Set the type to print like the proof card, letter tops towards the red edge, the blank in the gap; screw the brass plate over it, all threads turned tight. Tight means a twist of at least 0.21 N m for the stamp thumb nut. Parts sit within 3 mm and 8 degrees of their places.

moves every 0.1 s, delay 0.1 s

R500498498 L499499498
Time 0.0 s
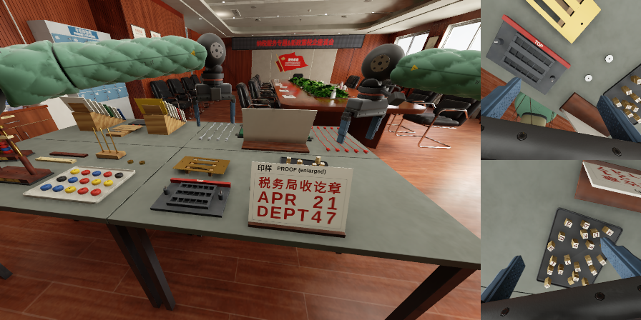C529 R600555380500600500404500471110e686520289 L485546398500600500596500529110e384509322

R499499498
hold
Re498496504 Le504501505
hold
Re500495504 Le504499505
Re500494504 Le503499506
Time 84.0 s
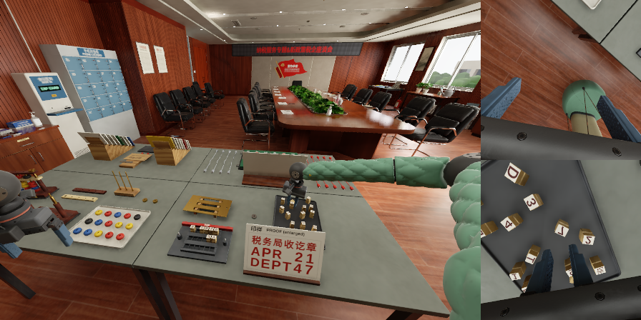C529 R576665420499600500411499546024e663562341 L366617325500600500596500529110e313555210

R547506517500484500500e504501495
R540508515501487500500e502502498
R527510509501491500500e498505502
R513510504
R504505501
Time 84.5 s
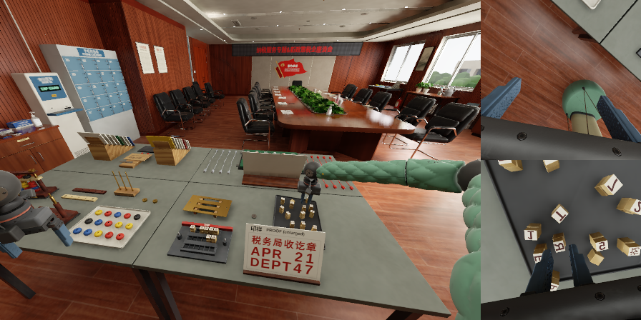C529 R598670429499600500402499522024e668563335 L366617325500600500596500529110e313555210

R500501500500499499500
R499498499
R500498499500500500500
R500499498
R499504498
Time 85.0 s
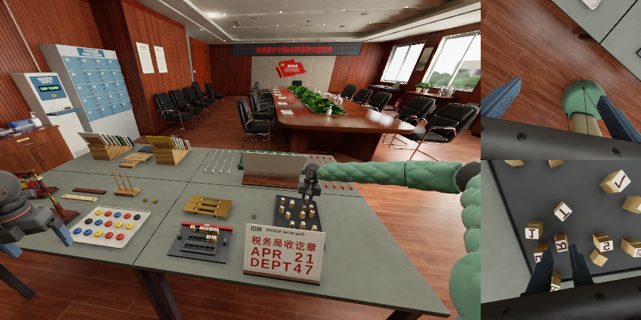C529 R599671430500600500402500521024e668564336 L366617325500600500596500529110e313555210

R499510499500501500500
R499515499
R500515499
R501510499
R500505499
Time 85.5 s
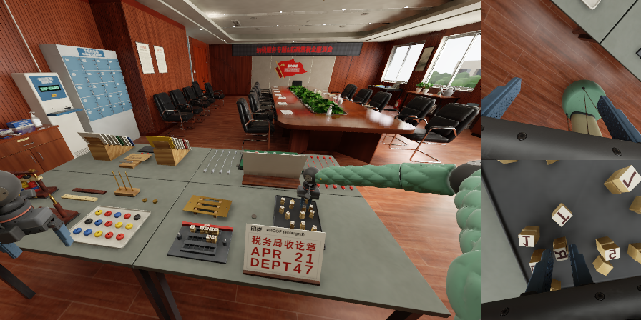C529 R599678429500600500403500522024e666566337 L366617325500600500596500529110e313555210

hold
hold
R500498499501500500476
hold
hold
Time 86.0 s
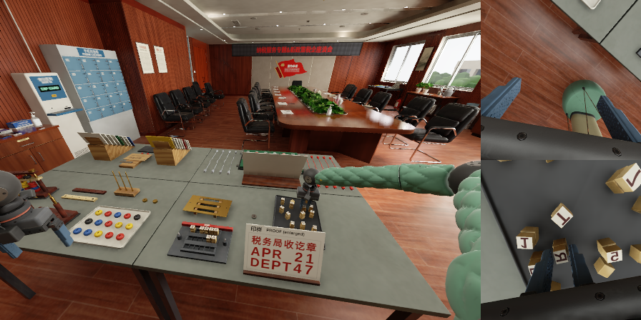C529 R599679429500600500403500522024e666566338 L366617325500600500596500529110e313555210

hold
R500497499
R500491499
R500482499
R501471499
R498463498500501500500e501489500
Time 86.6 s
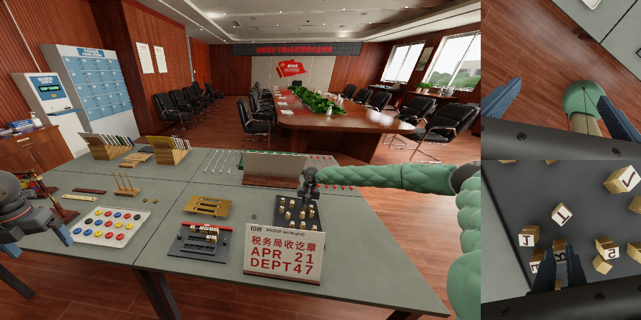C529 R599677429500600500403500522015e667566336 L366617325500600500596500529110e313555209

R483464492499505500500
R467470487499510500500
R453481482500514500500
R448490481500516500500
R445495479500517500500e477498524
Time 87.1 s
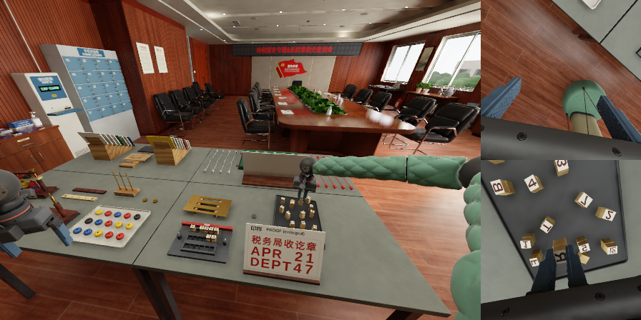C529 R590661426500600500405500532015e667561337 L366616325500600500596500529110e313555210

R446497478500517500500e475497526
R445498478500517500500e475499526
R446498479500517501500e473502526
R446498479500517501500e469501528
R447499479500517500500e468502528
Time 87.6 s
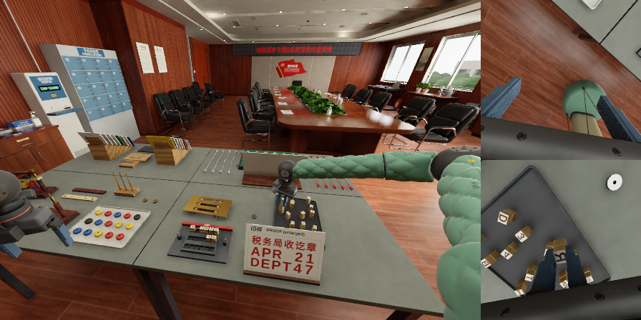C529 R558659414500600500421500562015e657560347 L366617325500600500596500529110e313555210

R447499479500517500500e466503528
R446499479500517501500e463503528
R446498479500517501500e461503528
R447498479500517500500e459504528
R447498479500518500500e457505526
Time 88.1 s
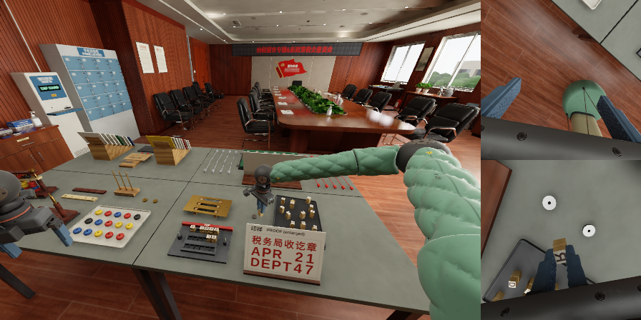C529 R532659404500600500442500581015e641560360 L366617325500600500596500529110e313555209

R446499479500518501500e456506525
R446499479500517501500e454505524
R446499479500517501500
R446499479500517500500
R446499479500518500500
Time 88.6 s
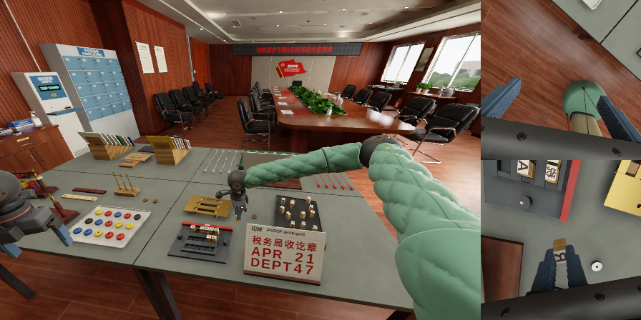C529 R501659393500600500473500596015e619562372 L366617325500600500596500529110e314555209

R447500479500518500500e445507518
R447501479500517501500
R451503481500516501500
R457507483500514501500
R472509489500509500500
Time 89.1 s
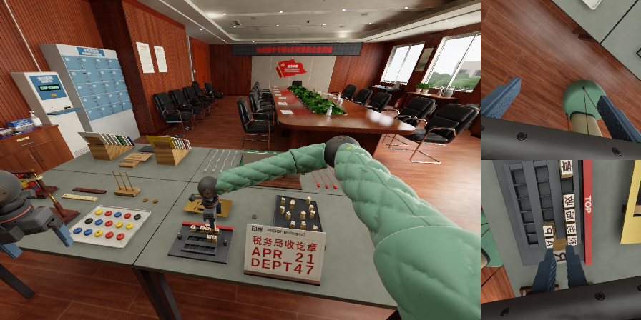C529 R473661382500600500504500600015e594566380 L366617325500600500596500529110e314555209

R486509493500505500500
R496505497
hold
hold
hold
